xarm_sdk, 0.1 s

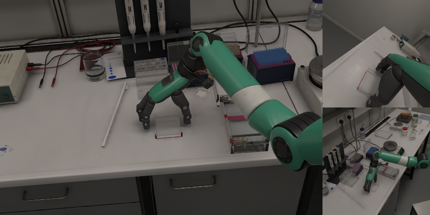R 773 -132 926, 0 0 -100, 71 71 0, 102, tips 21 -3 153, 30 119 155, 6 119 155. Camera 150 488 1711, 55 -53 -64, -74 -67 -7
arm.set_servo_cartesian([772.8, -132.1, 926.4, -180.0, -0.1, 135.0])
arm.set_gripper_position(727)
arm.move_thumb(21.2, -3.1, 153.2)
arm.move_index(29.9, 119.1, 154.6)
arm.move_middle(5.8, 119.1, 154.6)

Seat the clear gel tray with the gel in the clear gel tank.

arm.set_servo_cartesian([772.7, -132.1, 926.4, -180.0, -0.1, 135.0])
arm.set_gripper_position(569)
arm.move_thumb(21.2, 9.0, 153.2)
arm.move_index(29.8, 107.0, 154.6)
arm.move_middle(5.8, 107.2, 154.6)
